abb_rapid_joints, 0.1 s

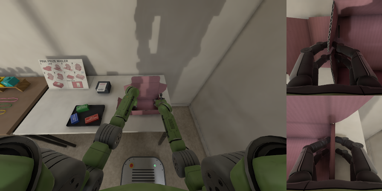R joints -8 -25 58 55 3 -46 108, 622 -150 37, 76 0 -65, 7 -99 7, 5, tips 18 -14 146, 18 7 145, -18 10 144, -18 -23 145. L joints -16 -4 69 24 20 -98 135, 565 106 27, 17 13 -98, -1 -99 -14, 0, tips 18 0 143, 18 -15 143, -18 -7 141, -18 7 141. Torso joints 695. Base. Head 0 52. Camera 104 -2 775, 62 0 -79, 0 -100 0
T_ROB_R: MoveAbsJ [-7.9,-24.7,57.7,55.1,2.7,-45.7,108.3], vmax, fine, tool0;
T_ROB_R: g_MoveTo 5.3;
T_ROB_R: Set_thumb [18.1,-13.8,146.3];
T_ROB_R: Set_index [18.4,7.4,144.6];
T_ROB_R: Set_middle [-18.4,10.1,143.7];
T_ROB_R: Set_ring [-18.4,-23.1,144.7];
T_ROB_L: MoveAbsJ [-15.5,-3.9,68.5,24.4,20.1,-98.2,135.0], vmax, fine, tool0;
T_ROB_L: g_MoveTo 0.0;
T_ROB_L: Set_thumb [18.2,-0.4,143.3];
T_ROB_L: Set_index [18.4,-14.6,143.1];
T_ROB_L: Set_middle [-18.4,-7.2,140.7];
T_ROB_L: Set_ring [-18.4,7.0,140.9];
Set_torso [694.5];
Set_base [0.0,0.0,0.0];
Set_head [0.0,52.0];

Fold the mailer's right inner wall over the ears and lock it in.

T_ROB_R: MoveAbsJ [-8.9,-23.4,54.7,53.8,-3.2,-42.0,112.6], vmax, fine, tool0;
T_ROB_R: g_MoveTo 0.3;
T_ROB_R: Set_thumb [18.6,-7.1,144.1];
T_ROB_R: Set_index [18.4,1.5,142.0];
T_ROB_R: Set_middle [-18.4,9.9,143.8];
T_ROB_R: Set_ring [-18.4,-23.0,144.7];
T_ROB_L: MoveAbsJ [-15.3,-3.3,67.1,23.9,19.8,-97.3,134.4], vmax, fine, tool0;
T_ROB_L: Set_thumb [17.5,-5.5,140.5];
T_ROB_L: Set_index [18.4,-2.5,138.6];
T_ROB_L: Set_middle [-18.4,3.1,136.2];
T_ROB_L: Set_ring [-18.4,-2.4,137.0];
Set_torso [693.5];
Set_base [0.0,0.1,0.0];
